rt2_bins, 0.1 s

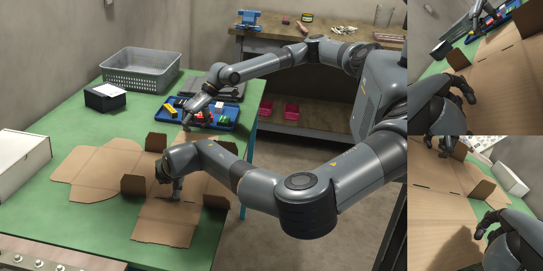R 607 -259 878, 5 5 -100, 70 71 7, 29, tips 18 15 108, 27 78 109, 6 44 75, -13 40 67. L 601 82 869, 7 -12 -99, -49 86 -14, 34, tips 16 -10 109, 27 -78 109, 6 -43 75, -13 -40 67. Base. Camera 381 963 1548, 14 -86 -49, -98 -18 5

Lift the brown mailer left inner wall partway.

0 130 127 128 128 128 116 176 128 128 128 128 128 128 128 128 128 128 128 128 128 128 129 128 128 128 171 129 125 129 128 128 128 128 128 128 128 128 128 128 128 128
